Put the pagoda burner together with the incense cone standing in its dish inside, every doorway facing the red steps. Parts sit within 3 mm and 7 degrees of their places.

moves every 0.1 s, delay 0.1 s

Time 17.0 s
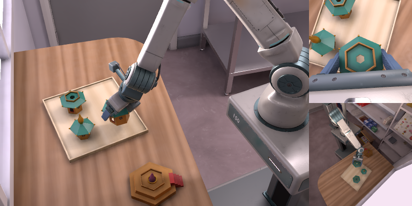C545 R470729472462587532564500577090e538609483

R506497489499480499500
R506497488499481499500
R506497489499481499500
R506498489499481499500
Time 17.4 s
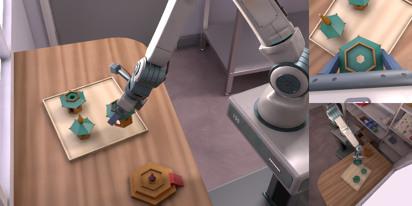C545 R472728467456588519539500592090e543606485

R506497489500481499500
R507497489500481500500
R507497489500481500500
R507497490500481500500
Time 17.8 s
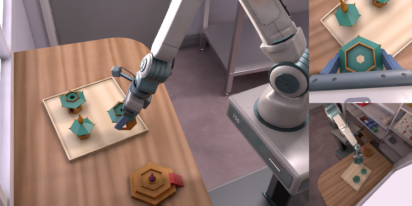C545 R475727462453588505512500599090e546604486

R507497489500480500500
R507497489500480500500
R507497490499481500500
R507497489499481501500
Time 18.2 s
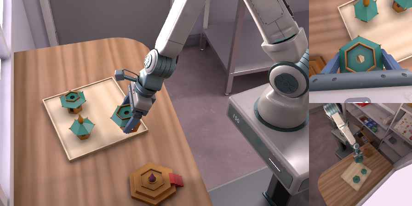C545 R477726458453588493486500599090e549602486

R508497490500481501500
R508497489500481501500
R508497489499481501500
R508497489499481501500
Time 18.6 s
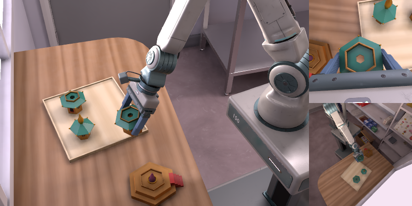C545 R480725453457588478455500589090e551601486

R508497490499481501500
R508497489499481501500
R508497490499481501500
R508496490499481501500
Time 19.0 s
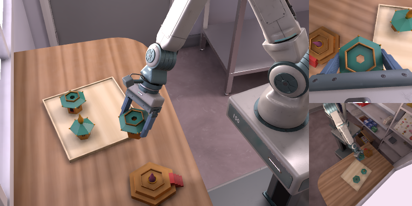C545 R484724448464587465432500573090e552600486

R508496490498481501500
R508497490498480501500
R509497490498480501500
R509497490498481501500
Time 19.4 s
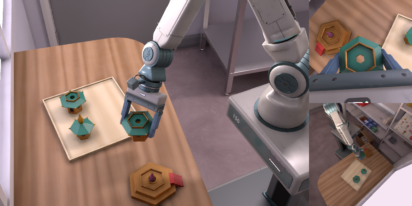C545 R487723444474585454413500550090e551601486

R509497490497481501500
R509497490497481501500
R508496491497481500500
R509496490497481500500
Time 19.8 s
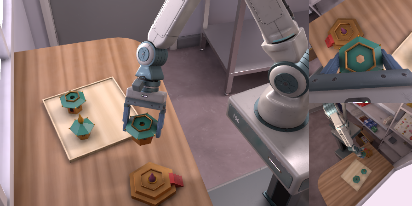C545 R491722440487583446403500524090e549602487

R509497491497482500500
R509497493498483500500
R507497495499487500500
R504499496499492500500
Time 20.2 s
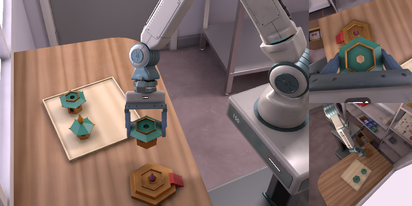C545 R495721436503581441400501496090e546604487

R502499498500496500500
hold
R500499500500500500500
hold
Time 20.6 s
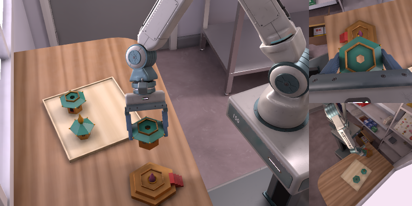C545 R496720435507581442401501488090e545605487

R500500499
R501499491
R502499481
R503500472
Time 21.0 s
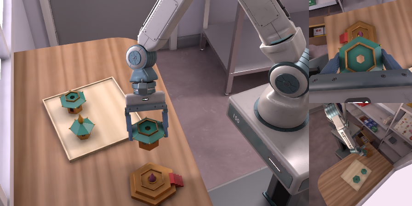C545 R496721433507581441401501489090e545605486

R504501467
R504501465
R504501466
R503506470
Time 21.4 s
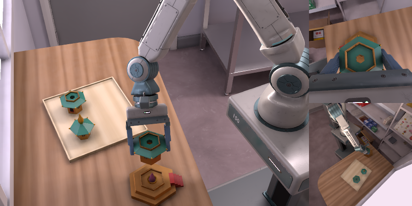C545 R497721420507581441401501489090e542605481

R503511476
R501515487
R500515496
R500511501
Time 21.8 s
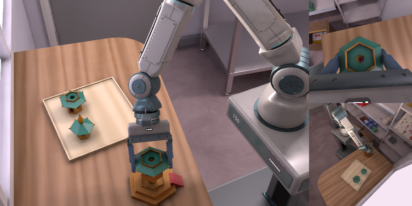C545 R499726410507581441401501489090e537608477

R500508501
R501506500
R500506500
R500506501
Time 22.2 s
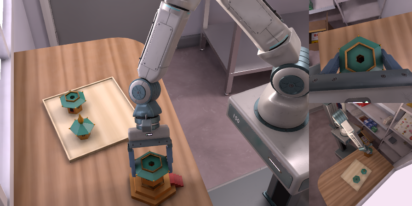C545 R499730410507581441401501489090e534611478

R500505501
R500504500
R500503500
R500502500
